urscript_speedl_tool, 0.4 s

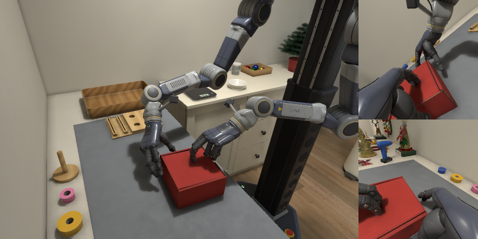R -27 491 552, 49 84 -25, -42 -3 -91, 96, tips 15 -12 123, 24 106 124, 6 106 125, -10 40 66, -22 39 59. L 96 470 557, -29 95 -12, 87 31 39, 69, tips 15 -5 125, 23 -89 125, 7 -90 126, -10 -40 67, -21 -39 60. Base. Camera 545, 1 51 86, 100 -3 0

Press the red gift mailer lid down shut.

speedl(in_tool([-0.011, -0.045, -0.120, -0.08, 0.00, 0.12]), a=5) # right
rq_move(0) # right
set_thumb([0.000, 0.000, 0.000]) # right
set_index([0.000, 0.000, 0.000]) # right
set_middle([0.000, 0.000, 0.000]) # right
set_ring([0.000, 0.000, 0.000]) # right
set_little([0.000, 0.000, 0.000]) # right
speedl(in_tool([-0.030, -0.039, -0.111, 0.00, 0.00, 0.00]), a=5) # left
rq_move(76) # left
set_thumb([0.000, 0.000, 0.000]) # left
set_index([0.000, 0.000, 0.000]) # left
set_middle([0.000, -0.002, -0.003]) # left
set_ring([0.000, 0.000, 0.000]) # left
set_little([0.000, 0.000, 0.000]) # left
set_base([0.000, 0.000, 0.000])
